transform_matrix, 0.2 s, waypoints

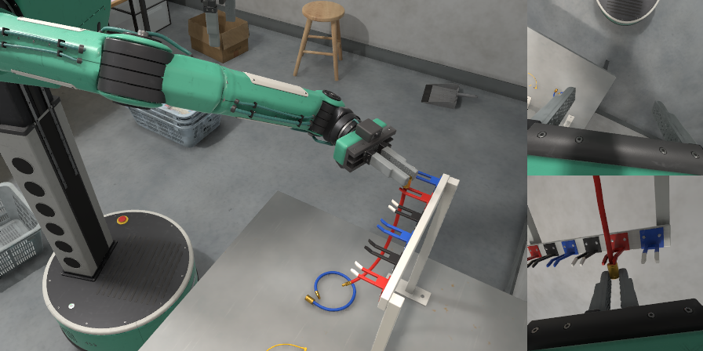R 898 -281 1188, 77 -63 -6, 63 78 -1, 13. L 501 -18 1295, 0 0 -100, 0 100 0, 110. Camera 782 -874 1713, -16 71 -69, 98 22 -1
right matrix: -0.054 0.631 0.774 0.898 0.033 0.776 -0.630 -0.281 -0.998 -0.008 -0.063 1.188; gripper: 0.013
left matrix: -1.000 -0.001 -0.001 0.501 -0.001 1.000 0.001 -0.018 0.001 0.001 -1.000 1.295; gripper: 0.110

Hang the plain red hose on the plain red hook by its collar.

right matrix: -0.054 0.629 0.776 0.909 0.034 0.778 -0.628 -0.285 -0.998 -0.007 -0.063 1.186; gripper: 0.000
left matrix: -1.000 -0.001 0.000 0.501 -0.001 1.000 0.001 -0.018 0.000 0.001 -1.000 1.296
